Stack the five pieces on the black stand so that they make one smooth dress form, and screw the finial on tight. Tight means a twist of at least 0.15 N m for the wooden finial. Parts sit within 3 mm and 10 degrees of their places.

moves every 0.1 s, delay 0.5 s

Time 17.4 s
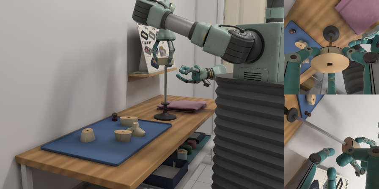C511 R546542610406500467500400499010t500500647i516510608m483510608e660581620 L529521603500600499564501577062t500536646i532480646m463479647e505471538

R484486488500501500500e477496500 L501512498
R487485491e479496500 L501511499
R492489494 L501511499
R496492497
hold
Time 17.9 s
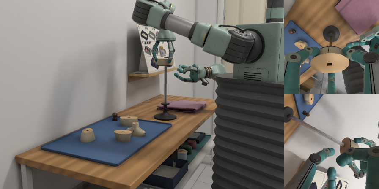C511 R542540607406500467500400499010t500500647i516510608m483510608e655581619 L529523603500600499564501577062t500536646i532480646m463478647e505472538

hold
hold
hold
L501499500500497501500
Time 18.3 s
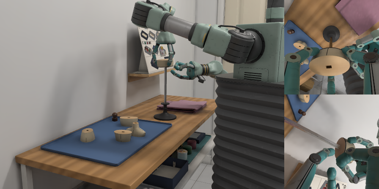C511 R539536605405500468500400499010t500500647i516510608m483510608e650580619 L529525603500600499564501577061t500536646i532479646m464477646e504473538

L501497500499494501500
L501496500499489503500
L501495500498486503500
L501495500498486504500
L501496500498487503500
hold
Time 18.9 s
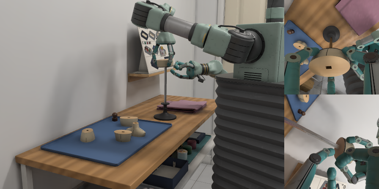C511 R538536605405500468500400499010t500500647i516510608m483510608e649580619 L529526603500600499563501578061t500536646i532479646m464477646e504474538

hold
hold
hold
R500499501 L501500499
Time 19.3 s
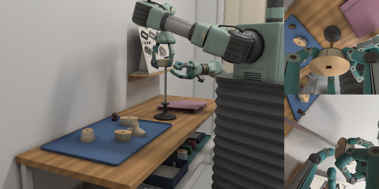C511 R538536605405500468500400499010t500500647i516510608m483510608e649580619 L528525603498600497553504585061t500536646i532479646m464477646e505472539

R499499502 L501501499
R498498503 L501504499
L501506499
R500498500 L501509499
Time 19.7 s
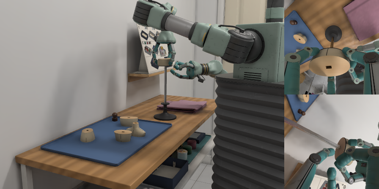C511 R538536605405500468500400499010t500500647i516510608m483510608e649580619 L528525603496600495547506588061t500536646i532479646m464477646e506472540

L501509499
L501507499
hold
hold
